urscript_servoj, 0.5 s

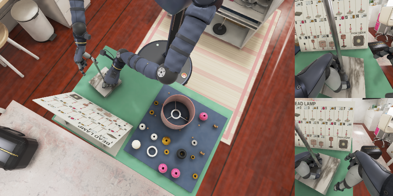R joints 67 33 -109 79 55 -7 71, 571 -49 69, -13 56 -82, 97 23 0, 59, tips 15 -4 125, 15 97 125, 6 43 75, -10 41 66, -22 39 59. L joints 55 22 -105 88 5 -71 151, 546 53 27, 34 -37 -87, -74 -67 0, 13, tips 18 -26 106, 18 -64 108, 7 -44 74, -10 -40 66, -22 -39 59. Torso joints 740. Base. Camera 602 554 1081, -18 -24 -95, -80 60 0
servoj([1.1762, 0.5729, -1.9101, 1.3756, 0.9547, -0.1303, 1.2441]) # right
rq_move(97) # right
set_thumb([0.015, -0.004, 0.125]) # right
set_index([0.015, 0.097, 0.125]) # right
set_middle([0.006, 0.043, 0.075]) # right
set_ring([-0.010, 0.041, 0.066]) # right
set_little([-0.022, 0.039, 0.059]) # right
servoj([0.9662, 0.3837, -1.8284, 1.5414, 0.0933, -1.2394, 2.6422]) # left
rq_move(221) # left
set_thumb([0.018, -0.026, 0.106]) # left
set_index([0.018, -0.064, 0.108]) # left
set_middle([0.007, -0.044, 0.074]) # left
set_ring([-0.010, -0.040, 0.066]) # left
set_little([-0.022, -0.039, 0.059]) # left
set_torso([0.740])
set_base([0.000, 0.000, 0.0000])

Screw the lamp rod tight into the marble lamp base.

servoj([1.1772, 0.5727, -1.9116, 1.3751, 0.9560, -0.1292, 1.2440]) # right
rq_move(98) # right
set_little([-0.021, 0.039, 0.059]) # right
servoj([0.9652, 0.3817, -1.8287, 1.5386, 0.0928, -1.2393, 2.6421]) # left
rq_move(241) # left
set_thumb([0.018, -0.033, 0.106]) # left
set_index([0.017, -0.062, 0.108]) # left
set_middle([0.006, -0.043, 0.075]) # left
set_ring([-0.010, -0.040, 0.067]) # left
set_little([-0.021, -0.039, 0.060]) # left
